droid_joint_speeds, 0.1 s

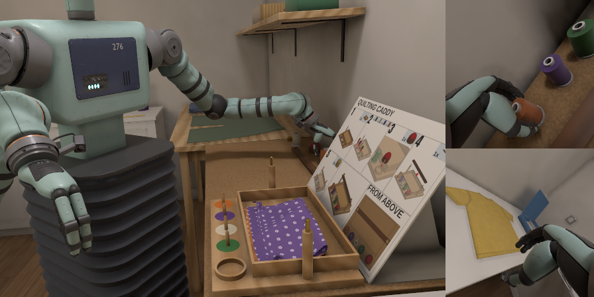R joints 2 22 8 140 42 -109 57, 400 -333 195, 25 -8 -97, 93 -26 26, 45, tips 13 10 105, 18 68 105, 3 68 105. L joints 3 43 18 82 54 -68 29, 417 592 40, 0 0 -100, -89 -45 0, 45, tips 13 -10 104, 18 -69 105, 3 -68 105. Torso joints 310. Base. Camera 793 -541 424, -56 78 -29, 82 57 -7

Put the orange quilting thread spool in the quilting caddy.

[0.00, 0.00, 0.00, 0.00, 0.00, 0.00, 0.00, 0.44, 0.000, 0.000, 0.000, 0.000, 0.000, 0.000, 0.000, 0.000, 0.000, 0.00, 0.00, 0.00, 0.00, 0.00, 0.00, 0.00, 0.51, 0.000, -0.026, 0.000, 0.000, 0.026, 0.000, 0.000, 0.026, 0.000, 0.000, 0.000, 0.000, 0.00]
